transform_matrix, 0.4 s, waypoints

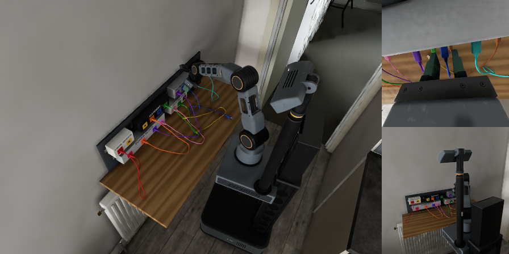R 532 -221 1080, 43 -6 -90, -15 -99 0, 29. Base. Camera 32 859 2099, 26 -59 -76, -91 -40 0
matrix: 0.891 -0.150 0.428 0.532 -0.135 -0.989 -0.064 -0.221 0.433 -0.001 -0.902 1.080; gripper: 0.029
base: 0.000 0.000 0.000

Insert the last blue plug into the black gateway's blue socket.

matrix: 0.766 -0.530 0.364 0.478 -0.478 -0.848 -0.229 -0.225 0.430 0.001 -0.903 1.103
